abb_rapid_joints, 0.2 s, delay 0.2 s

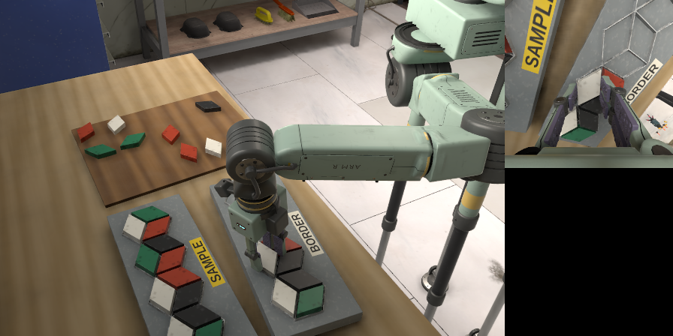R joints -83 103 87 93 70 98 42, 635 283 57, -12 -9 -99, -79 -59 15, 37. Torso joints 571. Camera 785 835 712, -17 -76 -63, -97 23 0
MoveAbsJ [-82.5,103.5,86.7,93.2,69.8,98.4,41.6], vmax, fine, tool0;
g_MoveTo 36.9;
Set_torso [571.2];

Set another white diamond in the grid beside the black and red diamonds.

MoveAbsJ [-82.6,103.5,86.6,93.3,69.9,98.4,41.9], vmax, fine, tool0;
g_MoveTo 50.1;
